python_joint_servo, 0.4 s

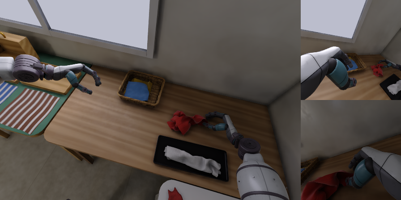R joints 78 58 -65 71 141 -31 -15, 852 -375 31, 8 80 -59, 100 -6 5, 35, tips 22 30 153, 30 86 154, 6 86 154. L joints 102 82 -86 129 70 -21 75, 616 204 221, 3 -78 -63, -100 -4 0, 42, tips 21 -27 153, 30 -90 154, 5 -89 155. Torso joints 408. Base. Camera 319 -219 777, 54 22 -81, 46 -88 7
right.servo_j([1.370, 1.013, -1.131, 1.234, 2.461, -0.546, -0.269])
right.gripper.move(0.035)
right.move_thumb(0.022, 0.030, 0.153)
right.move_index(0.030, 0.086, 0.154)
right.move_middle(0.006, 0.086, 0.154)
left.servo_j([1.780, 1.440, -1.506, 2.254, 1.222, -0.370, 1.303])
left.gripper.move(0.042)
left.move_thumb(0.021, -0.027, 0.153)
left.move_index(0.030, -0.090, 0.154)
left.move_middle(0.005, -0.089, 0.155)
torso.move(0.408)
base.move(0.000, 0.000, 0.000)

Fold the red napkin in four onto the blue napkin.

right.servo_j([1.367, 1.004, -1.132, 1.231, 2.458, -0.543, -0.264])
right.gripper.move(0.036)
right.move_thumb(0.021, 0.030, 0.153)
